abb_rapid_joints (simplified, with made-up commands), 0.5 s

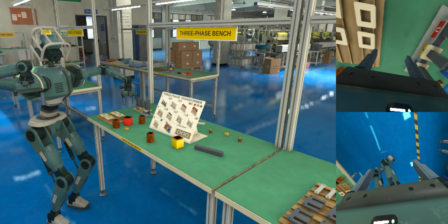R joints 49 115 -26 125 -61 101 -123, 247 -420 1124, 0 1 -100, -57 -82 -1, 110. L joints 106 84 -118 104 -91 78 -14, 386 452 909, 0 0 -100, 56 83 0, 77. Torso joints 397. Base. Camera 1385 -1452 1506, -30 90 -30, 95 32 0
T_ROB_R: MoveAbsJ [49.3,114.7,-26.0,124.6,-61.1,101.1,-123.3], v10, fine, tool0;
T_ROB_R: g_MoveTo 110.0;
T_ROB_L: MoveAbsJ [106.3,83.5,-117.8,104.1,-91.1,78.3,-13.6], v10, fine, tool0;
T_ROB_L: g_MoveTo 77.3;
Set_torso [396.5];
Set_base [0.0,0.0,0.0];

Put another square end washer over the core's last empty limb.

T_ROB_L: MoveAbsJ [98.9,82.7,-120.2,119.5,-99.4,70.9,7.6], v300, fine, tool0;
Set_base [0.0,-0.2,0.0];
